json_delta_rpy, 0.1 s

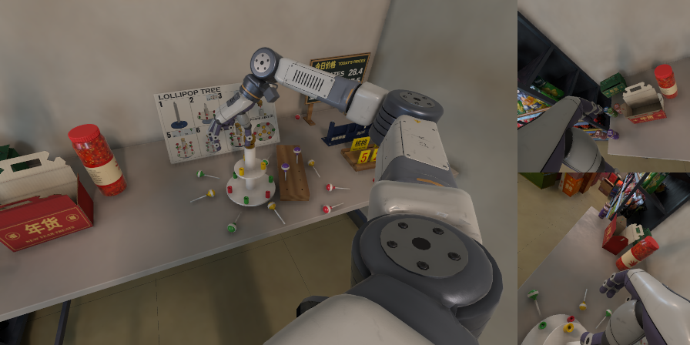R 542 -442 233, 0 0 -100, 59 81 0, 66, tips 22 6 124, 24 87 126, 6 88 126, -10 40 66, -22 39 59. L 622 81 547, 0 0 -100, -100 0 0, 96, tips 15 12 123, 21 -106 124, 4 -106 125, -13 -107 122, -28 -104 102. Base. Head -48 42. Camera 105 -61 632, 50 -56 -66, -75 -66 0

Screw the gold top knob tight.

{"right": {"position": {"x": 6.4, "y": -4.3, "z": 0.0}, "grip": 0.63, "thumb": {"thumb_x": -1.6, "thumb_y": 1.4, "thumb_z": 0.2}}}
